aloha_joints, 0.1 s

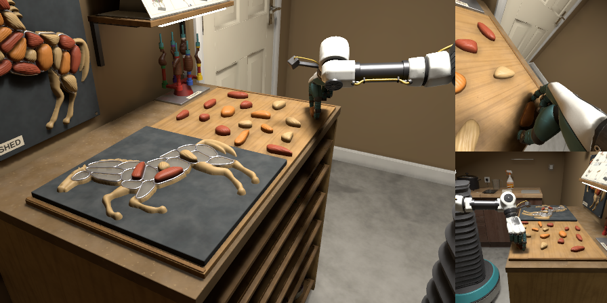R joints 1 41 83 4 -79 84, 367 -599 28, 0 0 -100, 11 -99 0, 48, tips 15 4 124, 15 90 125, 7 44 75, -10 40 66, -21 39 60. Torso joints 443. Base. Camera 464 514 471, 14 -87 -47, -99 -15 -1
[0.014, 0.717, 1.441, 0.074, -1.382, 1.463, 0.50, 0.015, 0.004, 0.124, 0.015, 0.090, 0.125, 0.007, 0.044, 0.075, -0.010, 0.040, 0.066, -0.021, 0.039, 0.060, 0.443, 0.000, 0.000, 0.000]

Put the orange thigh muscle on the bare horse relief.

[0.015, 0.716, 1.441, 0.073, -1.382, 1.462, 0.44, 0.015, 0.010, 0.124, 0.015, 0.084, 0.125, 0.007, 0.044, 0.075, -0.010, 0.040, 0.066, -0.021, 0.039, 0.060, 0.443, 0.000, 0.000, 0.000]
